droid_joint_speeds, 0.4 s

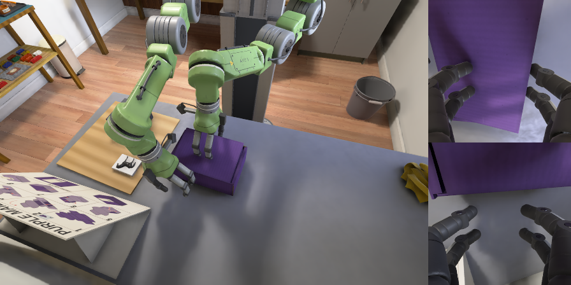R joints -8 43 32 16 48 -105 -47, 676 -48 63, 3 27 -96, 3 96 27, 55, tips 19 -36 146, 18 35 146, -18 36 147, -18 -36 147. L joints -24 0 70 41 48 -135 71, 531 7 100, 8 0 -100, -100 4 -8, 72, tips 18 45 146, 18 -43 146, -18 -43 146, -18 44 147. Torso joints 667. Base. Camera 896 163 645, -55 -21 -81, -30 95 -4

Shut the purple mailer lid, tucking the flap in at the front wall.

[0.00, -0.01, 0.01, 0.00, 0.00, 0.00, 0.00, 0.56, 0.000, 0.000, 0.000, 0.000, 0.000, 0.000, 0.000, 0.000, 0.000, 0.000, 0.000, 0.000, 0.00, -0.01, -0.04, 0.00, -0.02, 0.04, -0.02, 0.55, 0.000, 0.000, 0.000, 0.000, 0.005, -0.001, 0.000, 0.005, 0.000, 0.000, 0.000, 0.000, 0.000, 0.000, 0.000, 0.000]
